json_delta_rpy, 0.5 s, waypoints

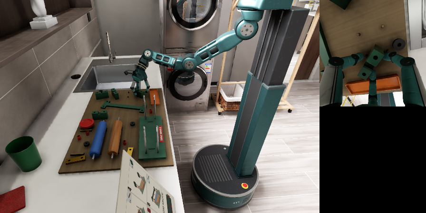R 656 -126 41, 9 8 -99, -75 -65 -12, 53, tips 0 -35 152, 30 17 152, -29 17 152. Base. Camera 637 999 672, -8 -83 -56, -99 11 -2

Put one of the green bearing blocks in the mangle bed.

{"arm": {"position": {"x": 0.1, "y": 0.0, "z": 0.5}, "rotation": {"roll": 0.0, "pitch": -0.1, "yaw": 0.0}, "grip": 0.14, "thumb": {"thumb_x": 0.0, "thumb_y": 20.3, "thumb_z": -1.1}, "index": {"index_x": -10.8, "index_y": -6.4, "index_z": -0.5}, "middle": {"middle_x": 9.9, "middle_y": -5.8, "middle_z": 0.4}}}
